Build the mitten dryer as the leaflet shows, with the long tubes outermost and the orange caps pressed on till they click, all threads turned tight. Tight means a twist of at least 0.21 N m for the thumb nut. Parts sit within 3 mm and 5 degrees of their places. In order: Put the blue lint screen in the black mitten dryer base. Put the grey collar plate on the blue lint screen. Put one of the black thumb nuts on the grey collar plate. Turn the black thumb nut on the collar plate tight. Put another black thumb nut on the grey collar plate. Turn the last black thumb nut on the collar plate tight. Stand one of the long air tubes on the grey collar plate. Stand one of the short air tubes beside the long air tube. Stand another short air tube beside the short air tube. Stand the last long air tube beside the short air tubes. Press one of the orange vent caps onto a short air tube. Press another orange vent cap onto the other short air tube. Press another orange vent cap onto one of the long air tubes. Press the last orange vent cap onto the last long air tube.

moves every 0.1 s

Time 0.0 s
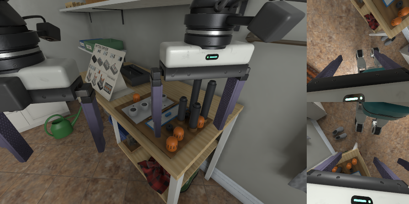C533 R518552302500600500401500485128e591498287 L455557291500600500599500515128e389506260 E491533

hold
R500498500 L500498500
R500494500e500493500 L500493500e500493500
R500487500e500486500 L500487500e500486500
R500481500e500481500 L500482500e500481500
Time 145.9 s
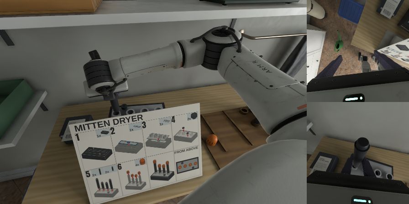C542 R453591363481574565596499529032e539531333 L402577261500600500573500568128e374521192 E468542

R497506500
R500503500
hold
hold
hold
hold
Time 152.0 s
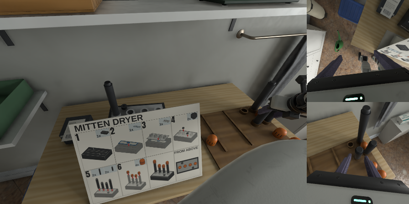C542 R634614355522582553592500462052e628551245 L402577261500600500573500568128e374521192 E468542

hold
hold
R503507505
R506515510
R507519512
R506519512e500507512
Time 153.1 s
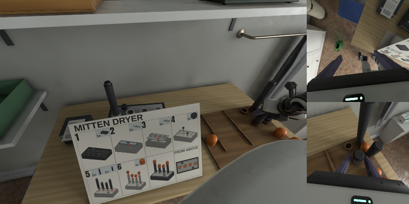C542 R638626362522582553592500462052e628554254 L402577261500600500573500568128e374521192 E468542

R500499500500500500460
R500500500500500500460
R500500500500500500460
hold
R500500500500500500464
R500500500
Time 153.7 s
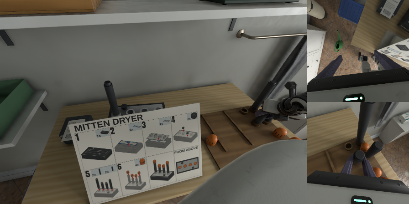C542 R638626362522582553592500462032e628554254 L402577261500600500573500568128e374521192 E468542

R500498500
R500491500
R499482500
R498477499
R495476500e500498499
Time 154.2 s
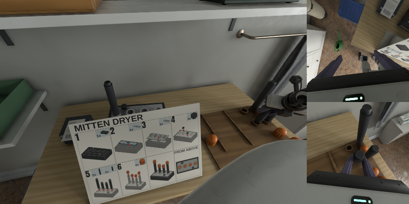C542 R637619362522582553592500462032e629552253 L402577261500600500573500568128e374521192 E468542

R481482503499497500500
R466489505498494501500
R454492506497493501500
R448493506497492501500e501496517
R445493505497491501500e500498520
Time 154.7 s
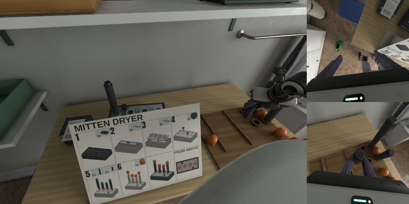C542 R615612365515584551596499473032e629550258 L402577261500600500573500568128e374520192 E468542

R445493505497491501500e499496524
R445493505497492501500e498494528
R445493505497492501500e496495531
R445492504498493501500e494494533
R446491504499494501500e493493533
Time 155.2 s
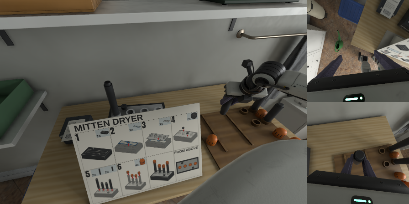C542 R585608368507587549599500487032e627547274 L402577261500600500573500568128e374521192 E468542

R446491503499494500500
R446490503500494500500
R446490502500495501500
R446490502500496501500
R446490501501496500500
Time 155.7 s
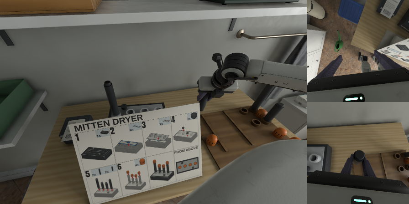C542 R556602369502587549600500496032e620541295 L402577261500600500573500568128e374521192 E468542

R446491500501495500500
R446491500501495501500
R446493500501495501500
R445494499502494500500e463483534
R445494498502494500500e462484531
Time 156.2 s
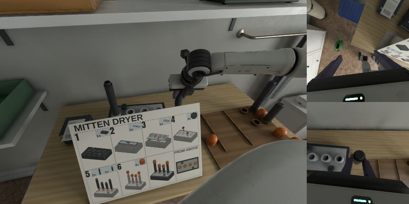C542 R529599369498586551600500504032e602533315 L402577261500600500573500568128e374520192 E468542

R446494497502494501500e460488527
R445497496501493501500e459491524
R445498496502493501500e455493522
R445499495502493501500e454495519
R445499494502492501500e454496515
